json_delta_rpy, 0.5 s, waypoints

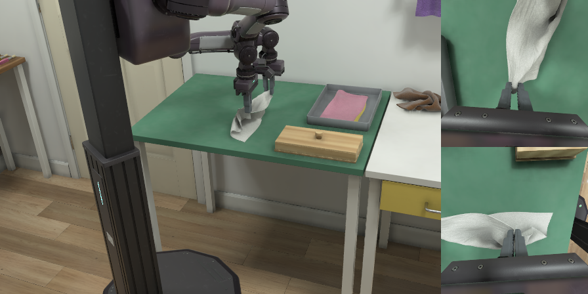R 436 68 79, 0 0 -100, -82 -57 0, 3. L 591 141 79, 0 0 -100, -53 85 0, 11. Base. Camera -539 -1282 862, 46 74 -49, 82 -56 -7

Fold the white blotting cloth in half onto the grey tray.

{"right": {"position": {"x": -0.1, "y": 1.8, "z": -0.6}, "rotation": {"roll": 0.1, "pitch": -0.1, "yaw": -0.1}, "grip": 0.00}, "left": {"position": {"x": 0.5, "y": -0.3, "z": -0.2}, "rotation": {"roll": -0.2, "pitch": 0.3, "yaw": 0.5}, "grip": 0.06}, "base": {"forward": 0.2, "left": -0.1, "turn_left": 0.0}}
